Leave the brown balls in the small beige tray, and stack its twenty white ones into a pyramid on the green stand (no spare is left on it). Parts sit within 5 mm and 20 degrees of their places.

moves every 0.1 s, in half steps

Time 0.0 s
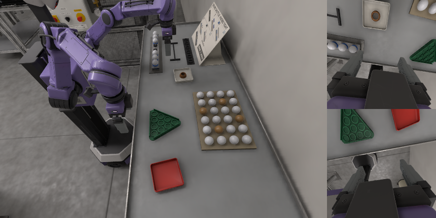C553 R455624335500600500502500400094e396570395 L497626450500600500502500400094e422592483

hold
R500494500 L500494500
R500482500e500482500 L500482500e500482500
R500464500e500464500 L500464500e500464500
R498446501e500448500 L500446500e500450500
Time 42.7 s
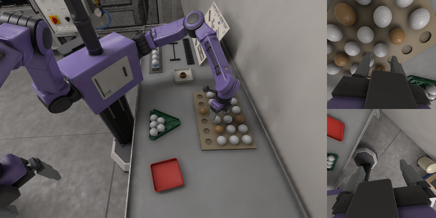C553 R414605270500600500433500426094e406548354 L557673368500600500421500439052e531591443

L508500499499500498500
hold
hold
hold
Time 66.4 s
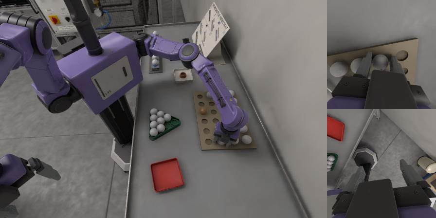C553 R413605270500600500433500426094e406548354 L557682335500600500408500538042e523610410

L500498500500500500460
hold
L500494500
L500480500
L500464500500498500500
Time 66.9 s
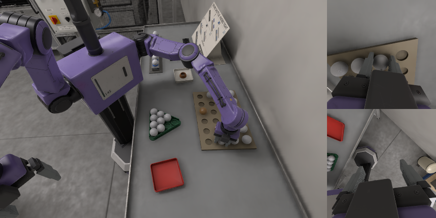C553 R414605270500600500433500426094e406548354 L557682335500600500408500538041e523610410

L496446502502486504500
L489434505501472508500
L473432512500460511500
L456440519501456513500
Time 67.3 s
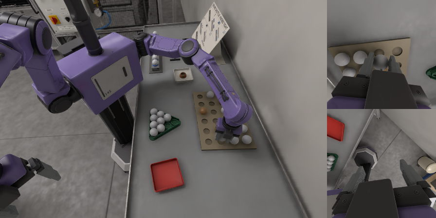C553 R413605270500600500433500426094e406548354 L556672335497600499404497527041e523604411

L439458529504454514500e516454547
L428474534504454514500e519460548
L421490535505454515500
L419498535506454515500
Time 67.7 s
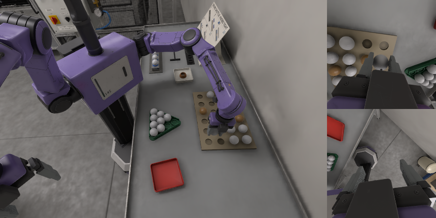C553 R413605270500600500433500426094e406548354 L545667340491600499400491501041e526597419

L418504536506454515500
L418504536508454514500
L418506536508454514500
L418506536508454514500e505476535
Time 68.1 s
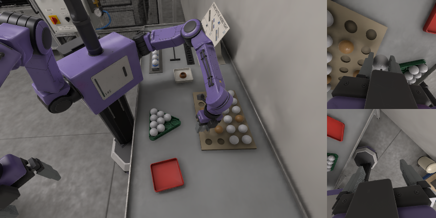C553 R413605270500600500433500426094e406548354 L532667346483599499405484475041e527591426

L416506537508454514500
L418506536511454515500
L418504536511454515500
L418506536513456514500
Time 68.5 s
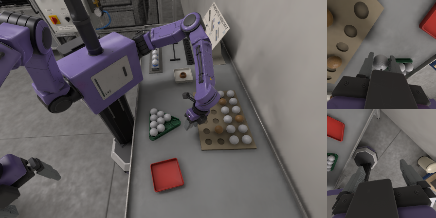C553 R414605270500600500433500426094e406548354 L519668351476597499416479450041e527587431

L418506536513456514500e495478524
L419506535513456514500e496482521
L421504535513456514500e495482519
L427504532515456513500e494480516
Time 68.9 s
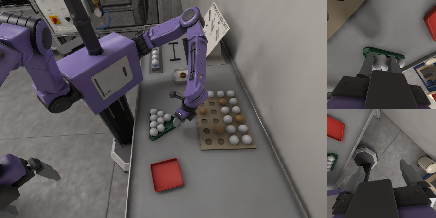C553 R413605270500600500433500426094e406548354 L505669357469595499433477429041e526583435

L438502527514462511500
L452502521511468510500
L473500512508480508500
hold
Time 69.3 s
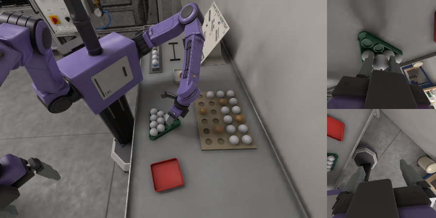C553 R413605270500600500433500426094e406548354 L496669361464593498449479416041e525580436

hold
hold
hold
hold
L496526500
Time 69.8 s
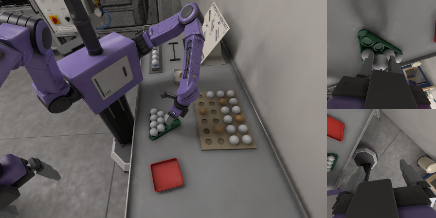C553 R413605270500600500433500426094e406548354 L496670361463593499451479415041e525580436

L493550499
L493562499
L497554497
L500538500
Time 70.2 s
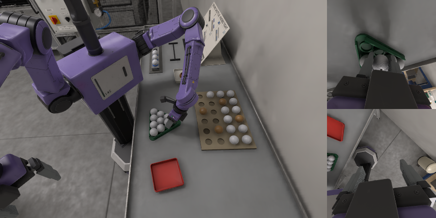C553 R413605270500600500433500426094e406548354 L495677361463593499451480415041e526583433

L500524500
L498514501
L500506500500500500510
L500502500500500500505
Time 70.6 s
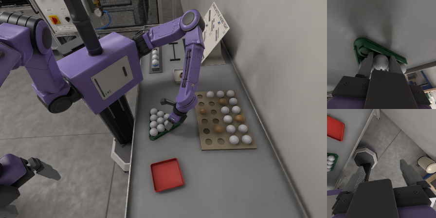C553 R413604271500600500433500426094e406548354 L495681361463593499451480415051e526585431

L500498500e504506505
L506486499
L515470500497502499506
L527454501494514496500
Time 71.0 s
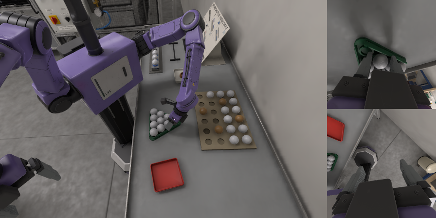C553 R413605270500600500433500426094e406548354 L496679361463593499450479416052e526585433

L535446504489530494500
L546450515487542490500
L554460529484546489500
L561474543484546489500e514508562
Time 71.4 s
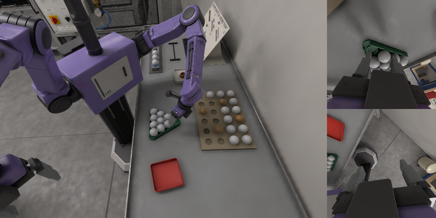C553 R413605270500600500433500426094e406548354 L503671363467594499434476428052e527583439

L562486551486548489500e516516567
L564494557486548489500
L563500558488548488500
L563504558488548488500
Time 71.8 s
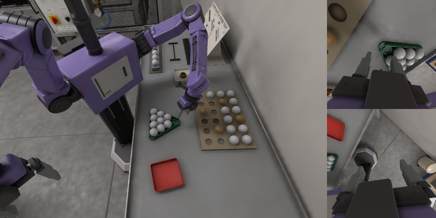C553 R414605271500600500433500426094e406548354 L513670371473596498416476451052e529586450

L561506559489548490500
L559506559491548489500
L561504559491548489500e503530566
L561504559491550489500
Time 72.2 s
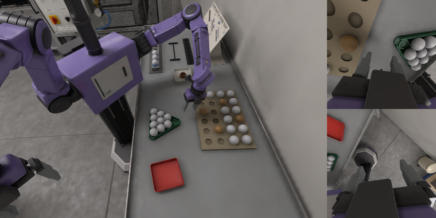C553 R413605270500600500433500426094e406548354 L523670381479598499405479477052e530589461

L561504559491550489500
L561504559493550488500
L561504559493548488500
L563504558495548489500
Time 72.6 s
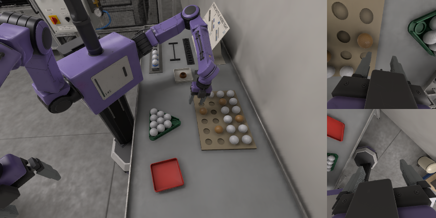C553 R413605270500600500433500426094e406548354 L533671391484599499401485506052e529595471

L563506558495548489500
L563506558497550488500
L564506557497550488500
L564506557497550488500e487534545
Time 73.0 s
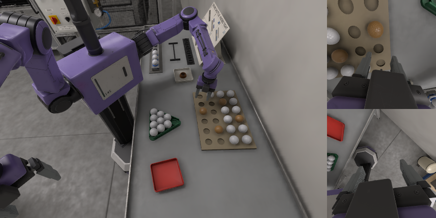C553 R414605270500600500433500426094e406548354 L544672400490600499406491533052e528599480

L564506555497550488500e486534543
L561506554497550488500e486534539
L559506550500548489500e487526534
L549504542500542491500e491524524
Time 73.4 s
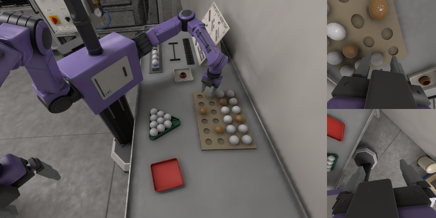C553 R413604271500600500433500426094e406548354 L554673409496600499419498559052e525605486

L538504531500536491500e491516519
L523502518e494508511
Le496502506
hold
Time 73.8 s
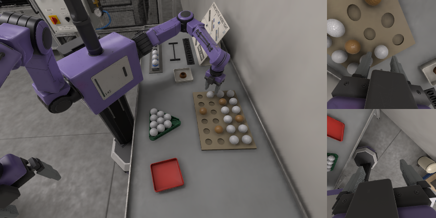C553 R414605271500600500433500426094e406548354 L559673413500600500429500571052e524607489

L500500500500502500500
hold
hold
hold
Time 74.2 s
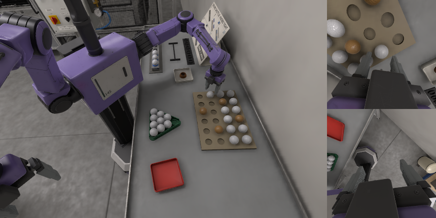C553 R414605270500600500433500426094e406548354 L559673413500600500430500571052e524607489

L500520500
L500540500
L500550500
L500544500
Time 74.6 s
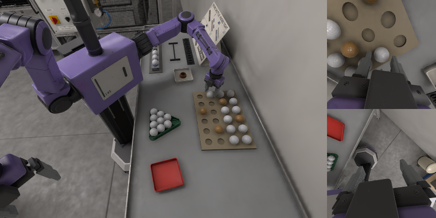C553 R413605270500600500433500426094e406548354 L559679413500600500430500571052e525607488

L500532500
L500520500
hold
L500504500500500500460
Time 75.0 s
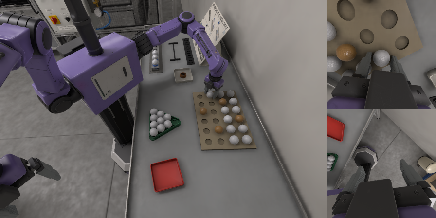C553 R413605270500600500433500426094e406548354 L559683413500600500430500571047e525608487

L500500500500500500460
L500500500500500500490
L500498500500500500490
L500492500500500500490
L499468498
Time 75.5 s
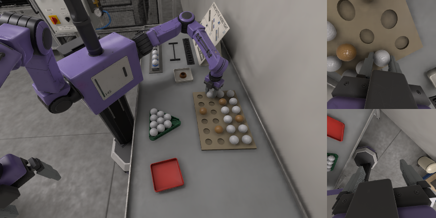C553 R414605270500600500433500426094e406548354 L559682413500600500430500571041e525608487

L496442495
L478418484500512500500
L454412465502524499500
L427432443502536499500e509472476
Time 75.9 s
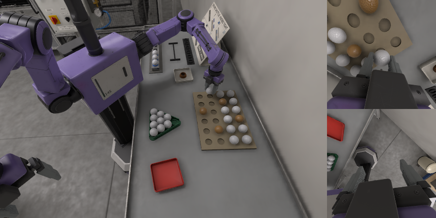C553 R414604271500600500433500426094e406548354 L556671411500600499433501575041e524605488

L403460423502540499500e518468457
L389486411501540502500
L383498407501540502500
L381504408499540503500
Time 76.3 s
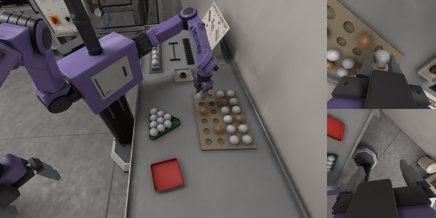C553 R413605270500600500433500426094e406548354 L540667398501600501452499587041e528599479

L380504406498542501500
L378506407498542501500e517466401
L380508406498540501500e513470391
L384510411499540503500e508480385
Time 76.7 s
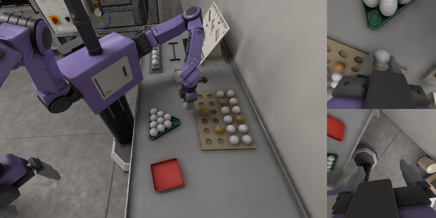C553 R413605270500600500433500426094e406548354 L518668381501600501476499597041e531593463

L393510416499540503500
L410508430499536503500
L430506445498530501500
L457504467
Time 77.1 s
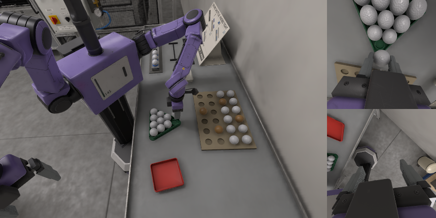C553 R413605270500600500433500426094e406548354 L504669369500600501495499600041e531590446

L479502483498510501500
L493500494
hold
hold
hold
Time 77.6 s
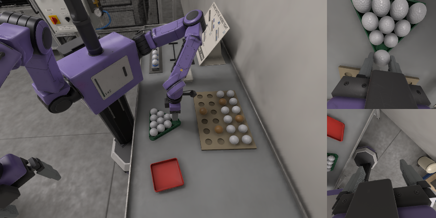C553 R414605271500600500433500426094e406548354 L502669368500600500498500600041e530590443

L503526501
L504552500e510530493
L505566502
L504558500
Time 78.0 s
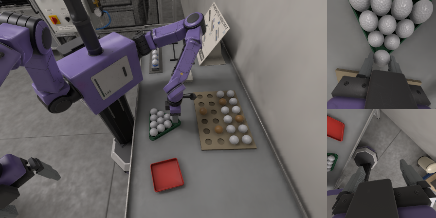C553 R413605270500600500433500426094e406548354 L503675368500600500498500600041e531593442

L503540501
L500526500
hold
L498506501498500501511
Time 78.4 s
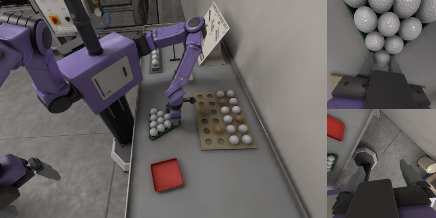C553 R413605270500600500433500426094e406548354 L503681368500600500498500600041e532596441

L500502500
L500496500
L500474500
L504446500500498500500
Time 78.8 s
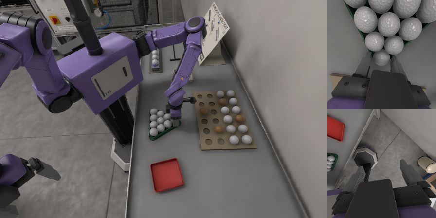C553 R414605270500600500433500426094e406548354 L503680368500600500498500600052e532595441

L530430500500486500500
L561430499500474500500e496476535
L598452499502464499500e501492537
L622478499502462499500
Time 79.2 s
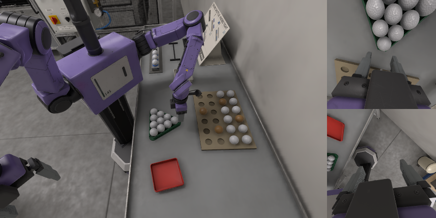C553 R413605270500600500433500426094e406548354 L511669368500600499487501599052e531591446

L638500501500460500500
L643510498500460500500
L644512500500458500500
L644512500502460499500e507522490
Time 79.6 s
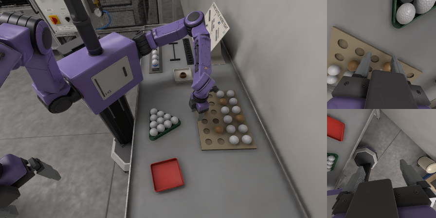C553 R414605270500600500433500426094e406548354 L534670368499600500465500594052e532593449

L644512500501460497500e506524484
L643514498499460498500e507526475
L639514498499460498500e504524465
L629512500499460498500e503522462
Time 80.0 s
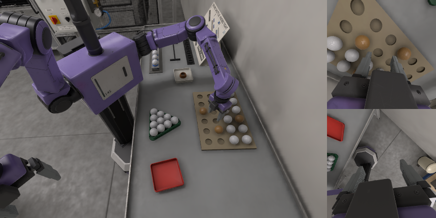C553 R414604270500600500433500426094e406548354 L557672368499600500444499583052e533597446

L607510499499464498500e501522462
L582506499499470498500
L549504498
L523502498499490498500
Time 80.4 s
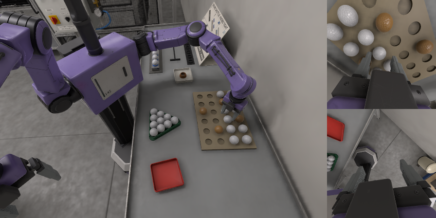C553 R414605270500600500433500426094e406548354 L572673368499600500430500572052e533601440

hold
hold
hold
L502520499
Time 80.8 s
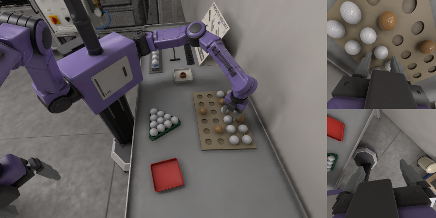C553 R413605270500600500433500426094e406548354 L573673368500600500429500571052e533601439

L502540499
L502550499502500499500
L500546500
L500532500
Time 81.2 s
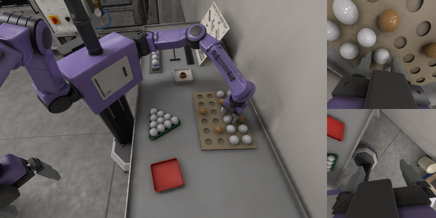C553 R414605270500600500433500426094e406548354 L573680367500600500429500571052e533603438

L500520500
L500510500
L500506500500500500460
L500502500500500500460
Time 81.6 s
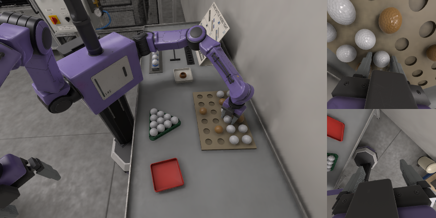C553 R413605270500600500433500426094e406548354 L573683367500600500429500571050e534604437

L500498500500500500460
hold
L500492500
L500472500
L496446500500498500500
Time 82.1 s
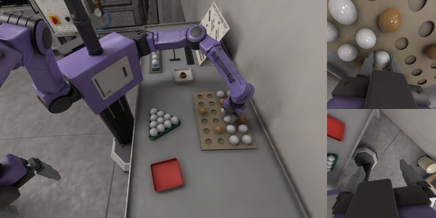C553 R414605270500600500433500426094e406548354 L574681367500600500429500571041e533604438

L479422498500486500500e495464519
L459410496500470500500
L425420494500458500500
L397440490500452500500
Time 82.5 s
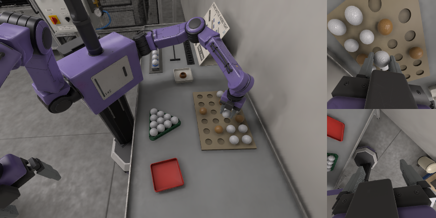C553 R414605270500600500433500426094e406548354 L568669367501600500421501561041e532597441

L377462489500452500500
L369476485501452502500
L365484485501452502500e482454504
L363488486501450502500
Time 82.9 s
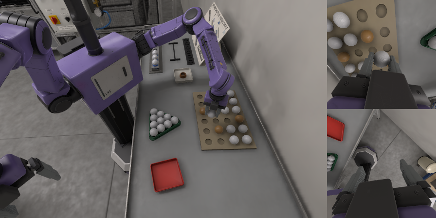C553 R413605270500600500433500426094e406548354 L545663364501600500406501534041e529587444

L363490486501450502500
L364490488499450503500
L363488486499450503500e467450475
L363488486501450502500e463450470
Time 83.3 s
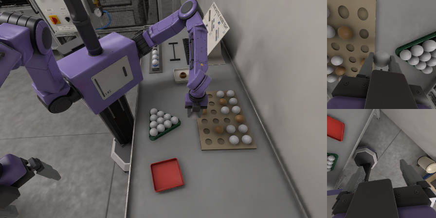C553 R413605270500600500433500426094e406548354 L523661362501600500400501507041e525579442

L363488486501450502500e458448464
L365490485501452502500e453448457
L365494487501452502500e447448453
L365498487500452500500e441450450
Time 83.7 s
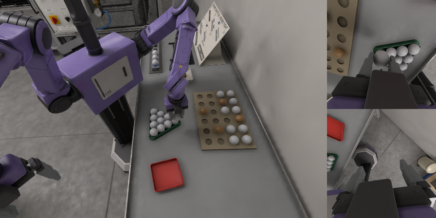C553 R413605270500600500433500426094e406548354 L501660359501600500402501479041e518570435

L368500488498450501500
L376502487498452501500
L397504490499458503500
L422506491501466502500
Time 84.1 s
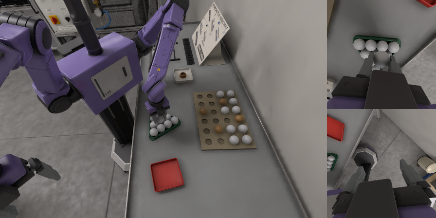C553 R413605270500600500433500426094e406548354 L482660357501600500411501455041e507563426

L452504495501478502500
hold
hold
hold
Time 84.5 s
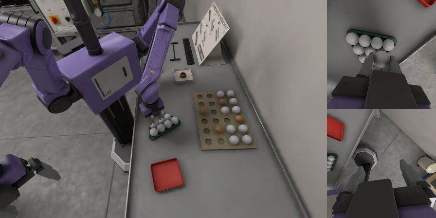C553 R413605270500600500433500426094e406548354 L478660357500600500414500448041e502561424

hold
hold
L496528502
L494552501498498501500e503516472
L495566502e503520466
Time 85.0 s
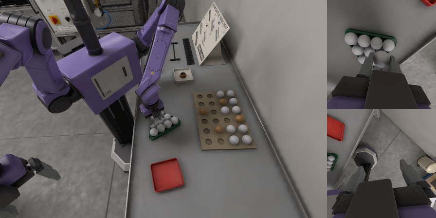C553 R413604271500600500433500426094e406548354 L477664357500600501414500448041e503562422

L497558499e502520471
L500540500e502514479
L500526500e501510487
Le501506493
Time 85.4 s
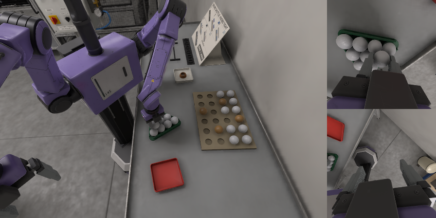C553 R414605270500600500433500426094e406548354 L477672357500600500415500448041e503565418

L498506501500500500511
hold
hold
L500500500
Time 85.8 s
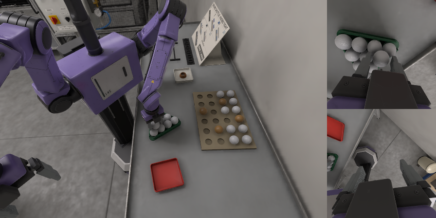C553 R413605270500600500433500426094e406548354 L477673357500600500415500448052e503565417

L500496500
L500474500
L505448502
L527432508
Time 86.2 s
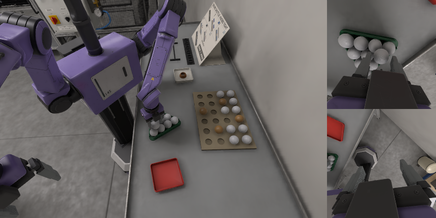C553 R413605270500600500433500426094e406548354 L477668357500600500415500448052e503564419

L556434517500498500500
L587458525500496500500e539500568
L612486532e551514565
L625508535502496499500e554524559
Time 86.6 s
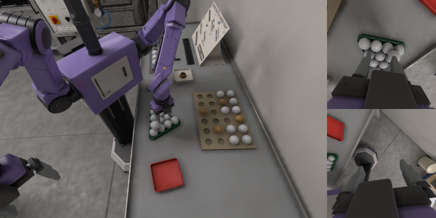C553 R413605271500600500433500426094e406548354 L491661361500600499416499446052e508563430

L630518537502496499500e551528556
L629522535e548532553
L630522537501496497500e544534551
L630522537501496497500
